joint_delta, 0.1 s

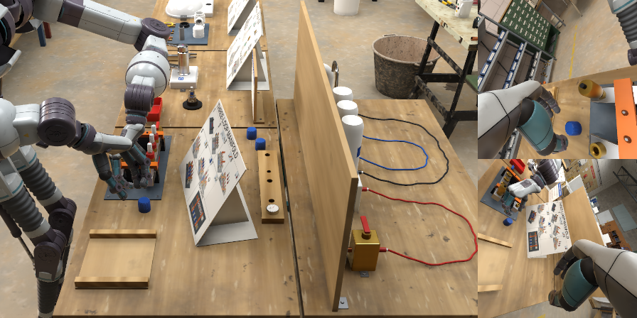R joints 107 108 -95 120 98 -47 -56, 490 -582 336, 37 -30 -88, 57 82 -3, 36, tips 21 30 153, 30 86 155, 5 87 155. L joints 77 18 -92 111 71 -52 -53, 439 -233 112, 36 -22 -91, 69 71 10, 52, tips 22 -22 153, 30 -94 155, 6 -95 155. Torso joints 543. Base. Camera 732 -1712 1185, 2 83 -56, 100 -2 1

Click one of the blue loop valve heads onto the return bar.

R500500500500500500500499t500500500m500499500 L452509511504387541595501t500500500 B500500500
